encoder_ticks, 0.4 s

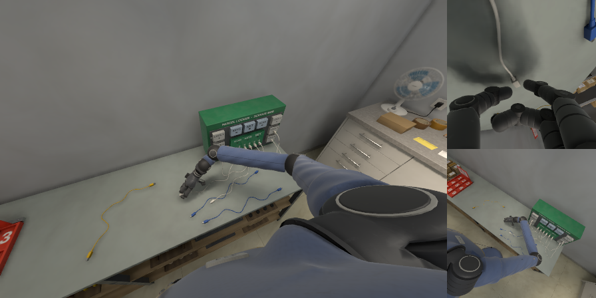R joints 38 35 -64 97 -55 -8 -24, 641 32 40, -3 68 -74, -87 35 36, 0, tips 0 -29 170, 15 13 178, -15 -25 119. Torso joints 931. Base. Head -24 47. Camera 130 -38 926, 62 -27 -73, -40 -92 0
2482,2452,1319,3149,1423,1957,1773,0,0,-29,170,15,13,178,-15,-25,119,931,0,0,2048,1779,2582

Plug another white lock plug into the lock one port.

2475,2447,1315,3133,1432,1958,1758,0,0,-29,170,15,12,178,-15,-25,119,931,0,0,2048,1780,2582
